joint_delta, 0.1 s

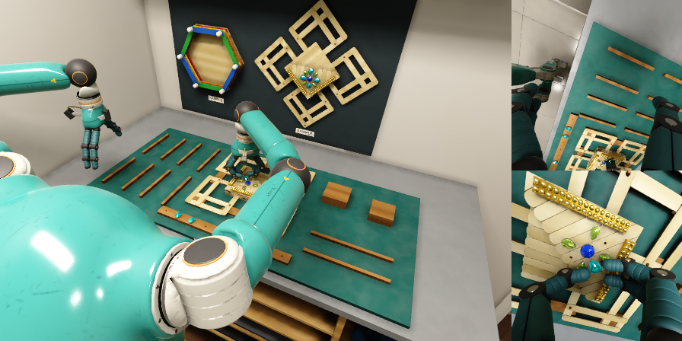R joints 104 28 -61 59 79 -95 -64, 607 -23 851, -2 2 -100, -43 90 3, 15, tips 0 -17 129, 12 15 131, -12 16 130. L joints 120 105 -82 125 -71 90 66, 392 338 979, 1 0 -100, 94 33 1, 126, tips 0 88 138, 12 -86 139, -12 -87 139. Torso joints 401. Base. Camera -139 -399 1507, 73 33 -60, 42 -91 2

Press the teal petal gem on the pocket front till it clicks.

R495502511503510505499499t500500500i500500500m500500500 Lt500500500i500500500m500500500 B500500500
